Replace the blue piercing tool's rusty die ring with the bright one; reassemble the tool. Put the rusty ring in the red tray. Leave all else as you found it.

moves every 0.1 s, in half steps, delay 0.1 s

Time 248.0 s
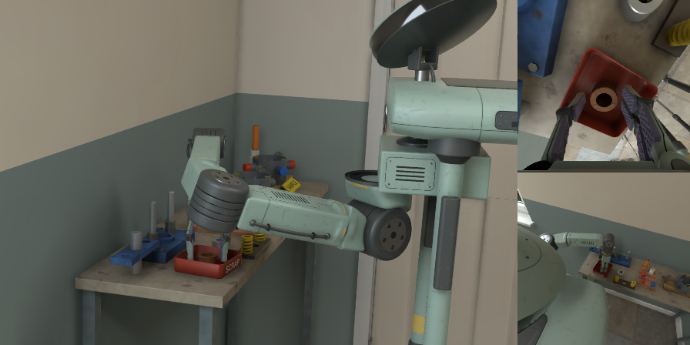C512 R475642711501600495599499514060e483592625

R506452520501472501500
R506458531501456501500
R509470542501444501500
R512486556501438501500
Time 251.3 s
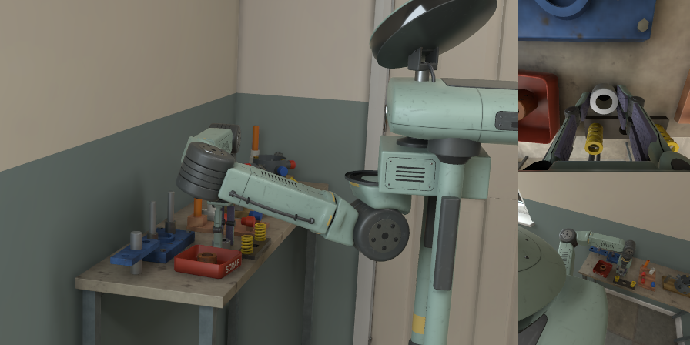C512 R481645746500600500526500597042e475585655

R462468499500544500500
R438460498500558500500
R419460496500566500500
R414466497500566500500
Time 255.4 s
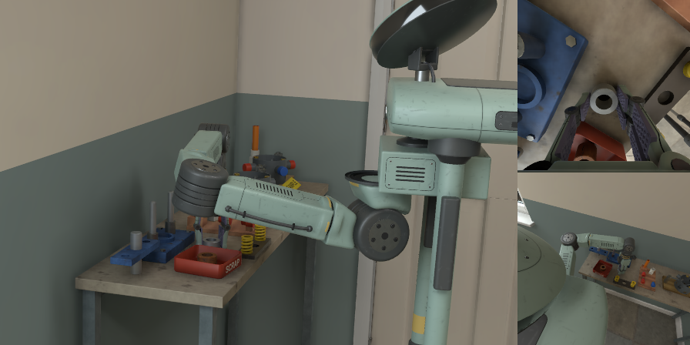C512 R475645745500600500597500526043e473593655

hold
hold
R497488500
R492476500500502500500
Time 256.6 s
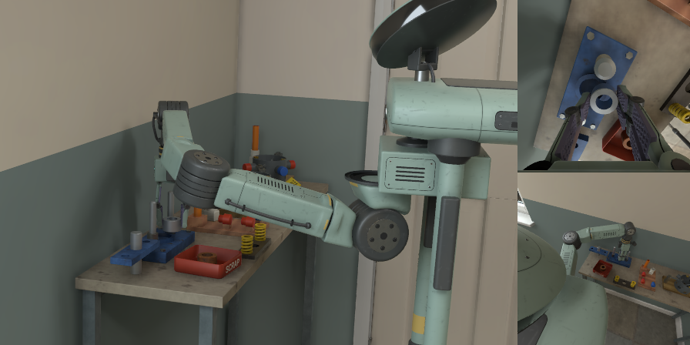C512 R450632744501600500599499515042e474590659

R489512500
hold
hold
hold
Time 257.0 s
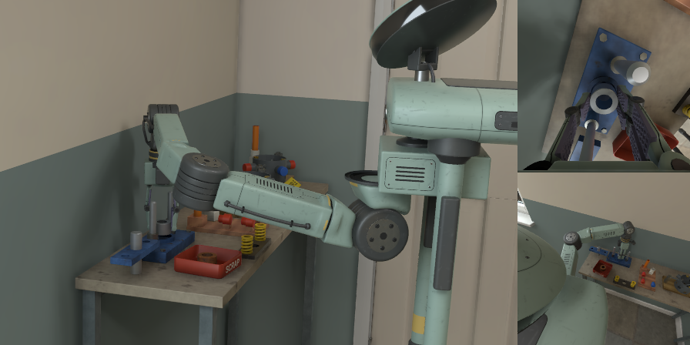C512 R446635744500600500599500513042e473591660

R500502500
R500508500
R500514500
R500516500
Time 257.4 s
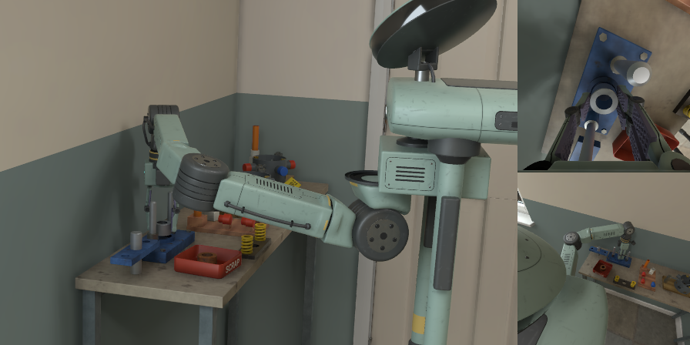C512 R446635744500600500599500513042e473592659

R500516500
R500520500
R500524500
R500528500
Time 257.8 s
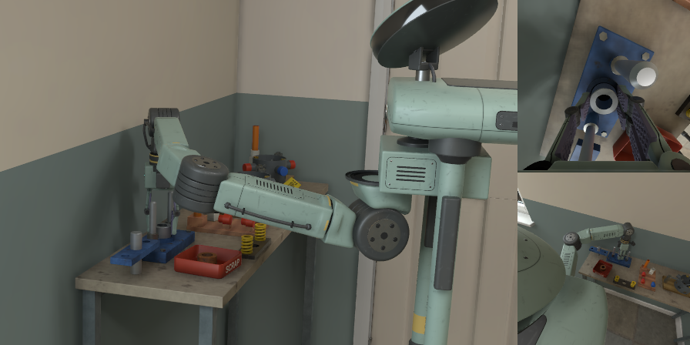C512 R446637744500600501599500513042e473592659

hold
R500522500
hold
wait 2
R500516500499500499514
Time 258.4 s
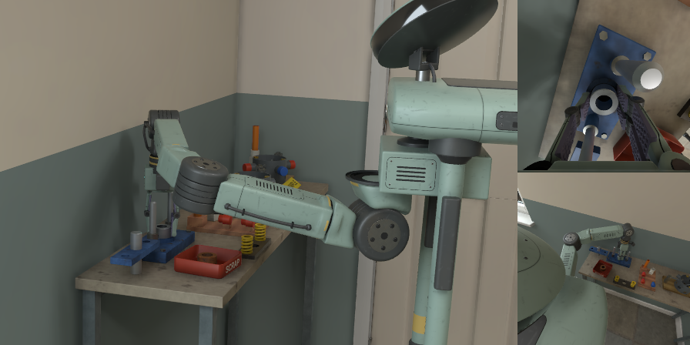C512 R446638744500600501599500513042e473593659

R500512500
R500498500
R500492500
R500480500e500498503
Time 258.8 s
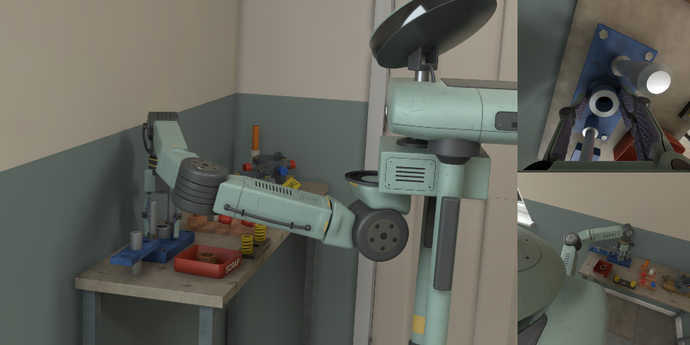C512 R446639744500600500599500513057e473593659

R500472500
R500470500
R501472499
R500482500
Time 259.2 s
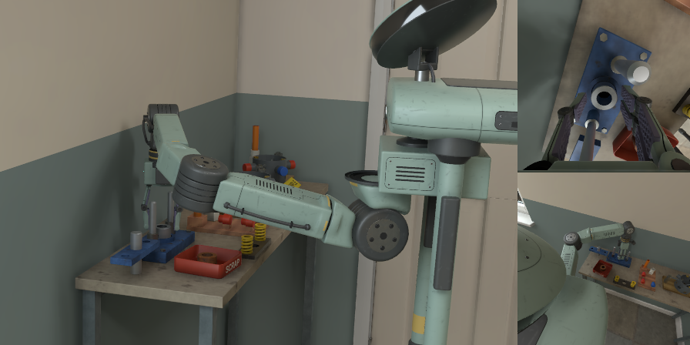C512 R446634744500600500599500513057e473592660

hold
hold
R500502500499500501465
hold
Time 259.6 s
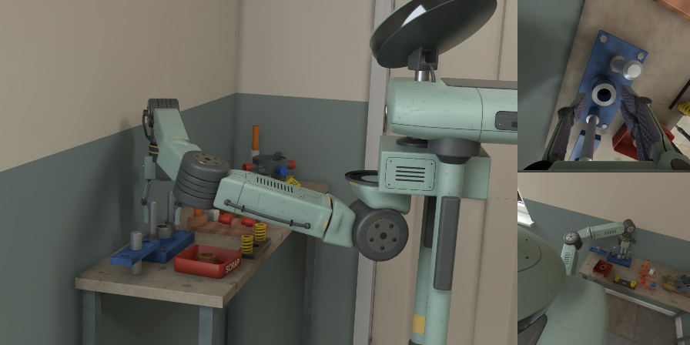C512 R446631744500600500599500513057e473590660

R501500501
hold
hold
hold
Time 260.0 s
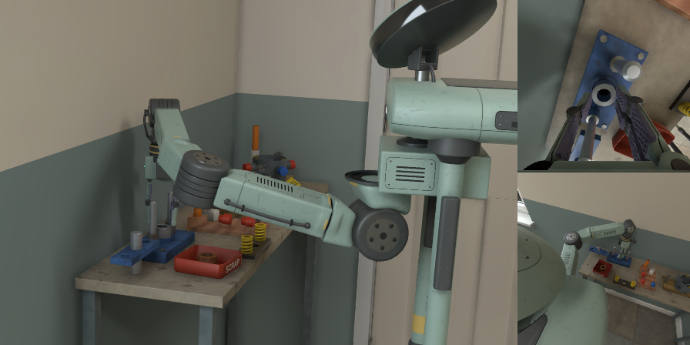C512 R446631744500600500599500513035e473590660

hold
hold
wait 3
R500506500
R500512500
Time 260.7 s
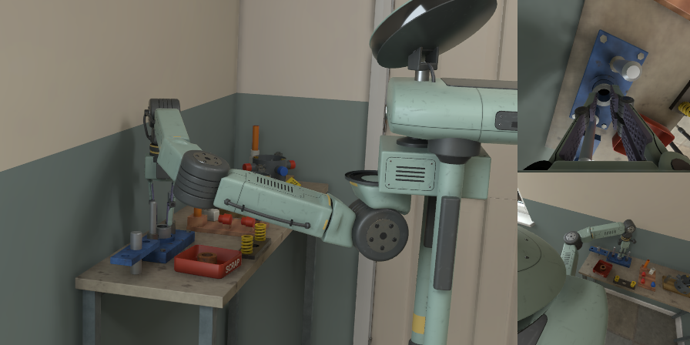C512 R446631744500600500599500513022e473590660

R499518499
R499520499
R499524499
R499532499
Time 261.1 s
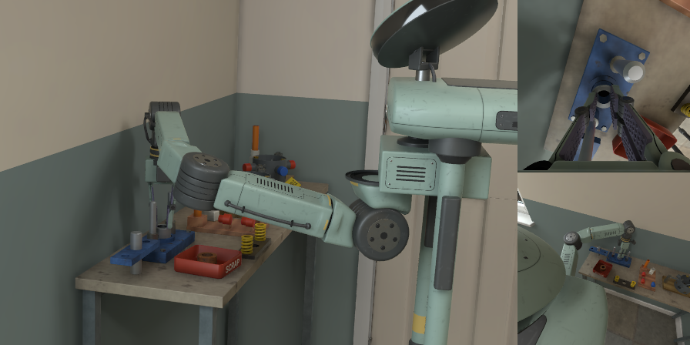C512 R446633744499600500599501513022e473591660

R499540499
R499544499499500499500
hold
hold
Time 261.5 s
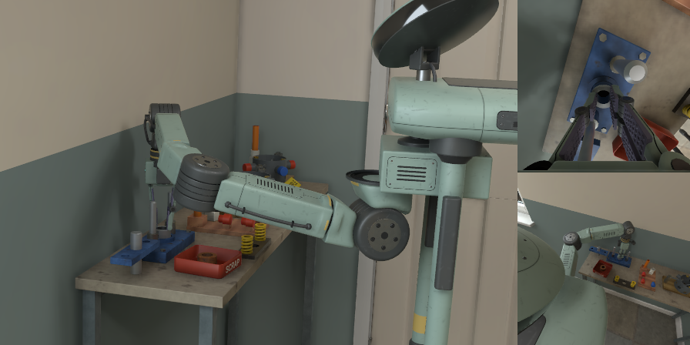C512 R446634744499600501599500513021e473592660

R499542499
R499546499
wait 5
R499534499
R499522499
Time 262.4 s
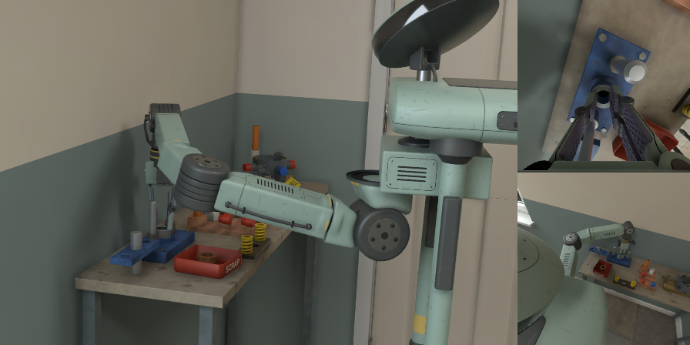C512 R446634744499600501599500513022e473592660

R500510500
R503498500500500500540
R510490501500504500500
R523486503500508500500
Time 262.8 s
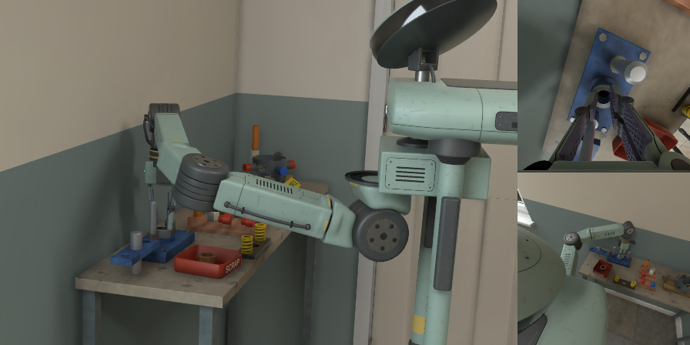C512 R446634744500600500599500513022e473592660

R547488507500510500500
R571494511500512500500
R589498512500516500500
R595502512500518500500
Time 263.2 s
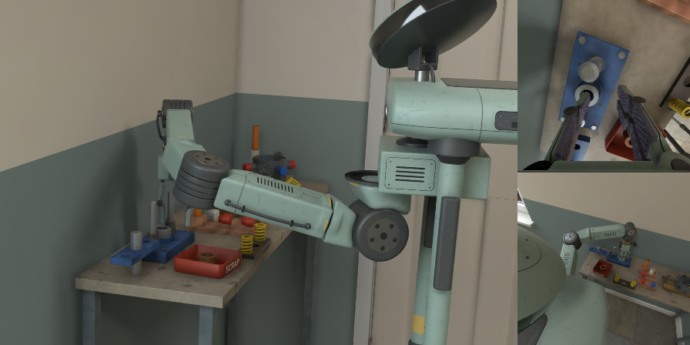C512 R456632745500600500600500505050e474590659

R599502513499518499500
R601504515499518499500
R601504515500518497500
R599504513501518499500
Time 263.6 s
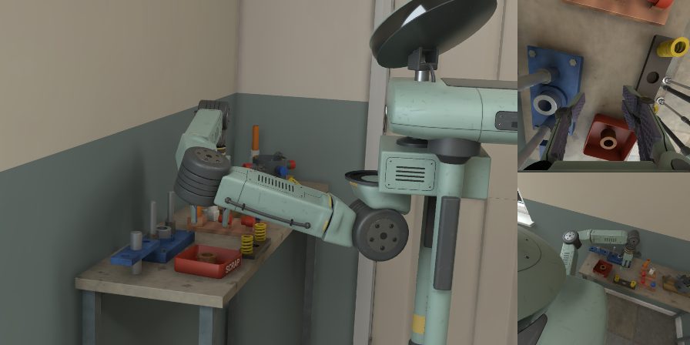C512 R477632748499600500600501492061e474588660

R592506512501516499500e499502527
R582508511499514499500e497504528
R557512508499514499500
R533512507500512497500
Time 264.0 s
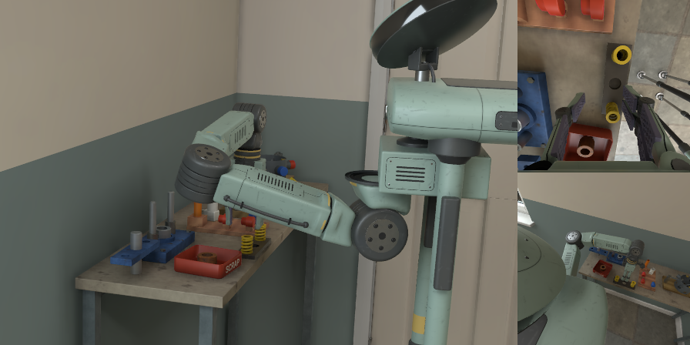C512 R496633751499600500598501480061e474588665

R514508503
hold
R500500500500500500500
hold
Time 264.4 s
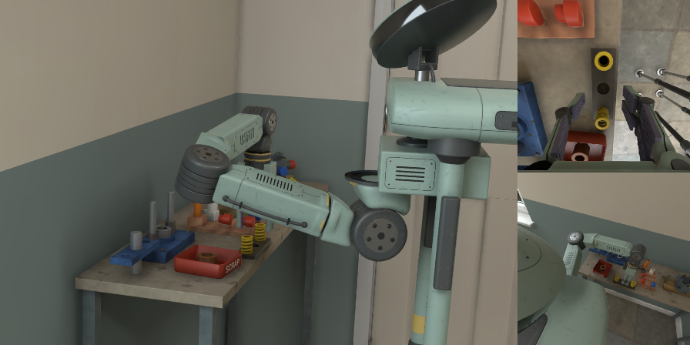C512 R501635752500600500597500475061e473589667

hold
R499514499
R499528499
R499544501
R499552501
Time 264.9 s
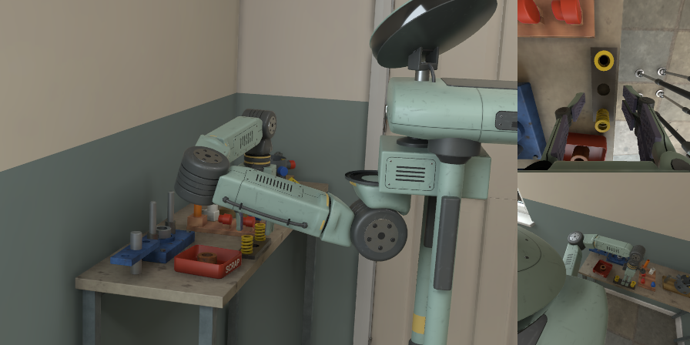C512 R501638752500600500597500475061e473590667

R500544500
R500528500500500500460
R499514499501500501460
R500506500501500501460
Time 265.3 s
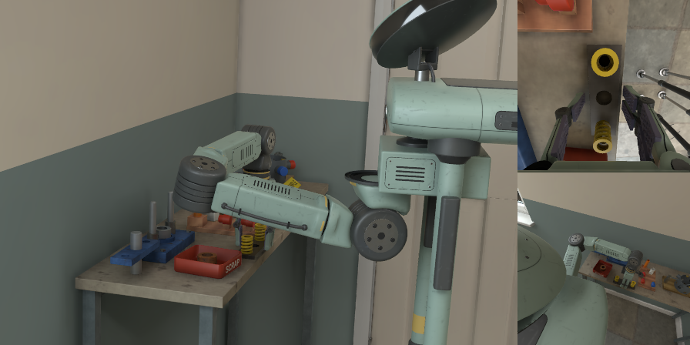C512 R501646752500600499597500475061e472594667

R500502500500500500460
R500500500500500500460
R500500500500500500490
R500500500500500500490
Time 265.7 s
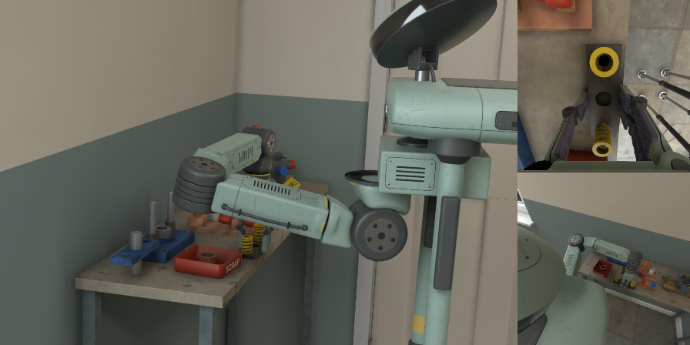C512 R501647752500600500597500475048e472594666

R500500500500500500490
hold
hold
R497490500
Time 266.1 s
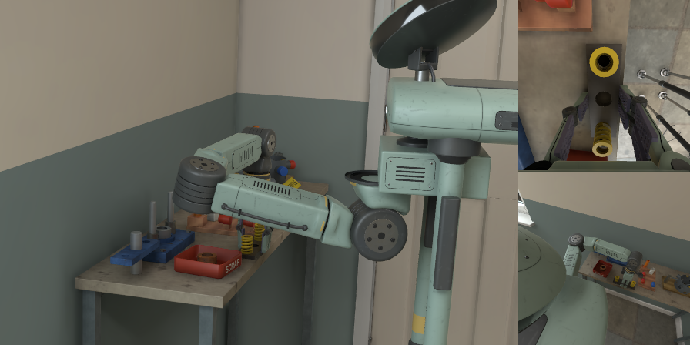C512 R501647752500600500597500475048e472594666

R490478499
R472460497
R455446495
R436434491
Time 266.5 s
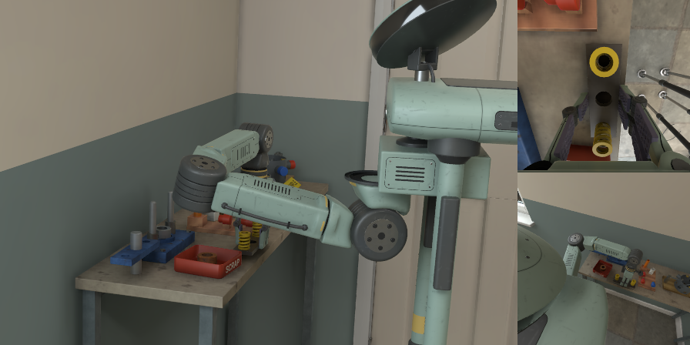C512 R498644751500600500597500475047e472593665

R426432489
R419434488
R419438488
R422440488e511466491
